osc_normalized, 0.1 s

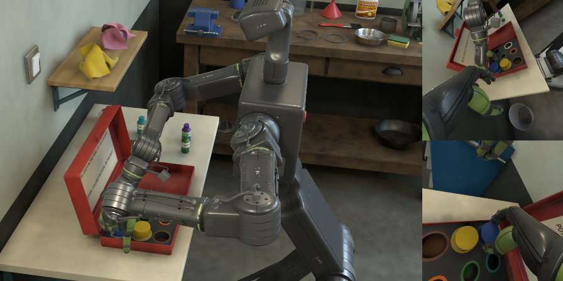R 390 238 897, 1 0 -100, 57 82 0, 50, tips 15 14 124, 24 78 126, 6 79 125, -10 43 56, -22 41 51. L 321 401 1003, 1 0 -100, -35 94 0, 63, tips 15 -8 125, 24 -85 126, 7 -86 126, -10 -40 66, -22 -39 60. Base. Camera -25 1432 1965, 12 -84 -53, -98 -17 5

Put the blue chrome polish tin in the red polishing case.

[0.002, -0.001, -0.009, 0.000, 0.000, 0.000, 0.27, 0.000, 0.000, 0.000, 0.000, 0.000, 0.000, 0.000, 0.000, 0.000, 0.000, 0.000, 0.000, 0.000, 0.000, 0.000, 0.000, 0.000, 0.000, 0.000, 0.000, 0.000, -0.31, 0.000, 0.000, 0.000, 0.000, 0.000, 0.000, 0.000, 0.000, 0.000, 0.000, 0.000, 0.000, 0.000, 0.000, 0.000, 0.000, 0.000, 0.000]
